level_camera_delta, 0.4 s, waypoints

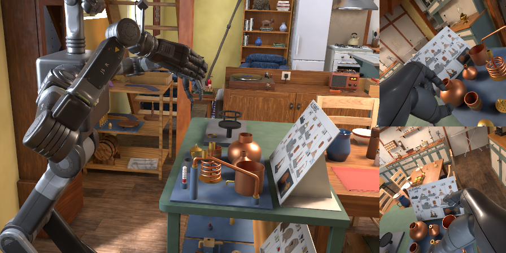R -9 163 1126, 27 52 81, 95 1 -32, 96, tips 15 -12 123, 21 106 124, 4 106 125, -13 107 122, -28 104 102. L 38 363 1562, 25 93 -28, -75 37 55, 15, tips 15 -26 124, 15 -67 125, 6 -44 74, -10 -40 66, -22 -39 60. Base. Camera 609, 1 30 96, 100 -3 0

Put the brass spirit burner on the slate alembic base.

R500500500 L510583481535539494500t500501500i499500500m500500500r500500500l500500500 B500500500
